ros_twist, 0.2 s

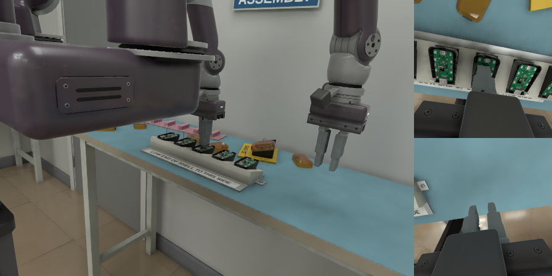R 373 -343 116, -1 1 -100, 1 -100 -1, 18. L 416 0 63, 1 0 -100, 0 -100 0, 0. Base. Camera -181 -448 302, 77 57 -30, 61 -79 8

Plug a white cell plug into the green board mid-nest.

right_twist: {linear: {x: 0.000, y: 0.000, z: 0.000}, angular: {x: 0.00, y: 0.00, z: 0.00}}
right_gripper: {position: 0.018}
left_twist: {linear: {x: 0.000, y: 0.000, z: 0.000}, angular: {x: 0.00, y: 0.00, z: 0.00}}
left_gripper: {position: 0.000}
cmd_vel: {linear: {x: 0.000, y: 0.000}, angular: {z: 0.00}}
